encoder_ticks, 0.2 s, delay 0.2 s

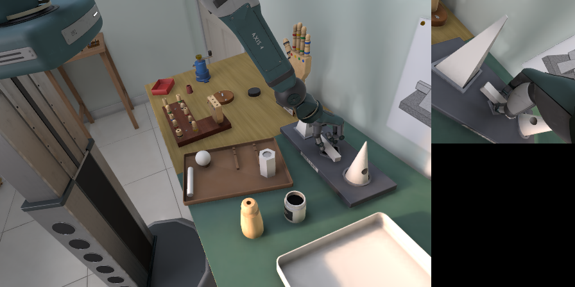R joints 0 96 57 -11 -14, 696 4 40, 2 -15 -99, 98 19 0, 6, tips 15 31 125, 15 61 125, 7 44 74. Torso joints 941. Camera 434 -569 602, -8 76 -65, 98 -4 -17
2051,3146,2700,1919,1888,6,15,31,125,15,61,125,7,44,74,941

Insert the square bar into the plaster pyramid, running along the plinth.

2043,3106,2753,1904,1879,0,16,42,122,17,52,122,7,44,69,941
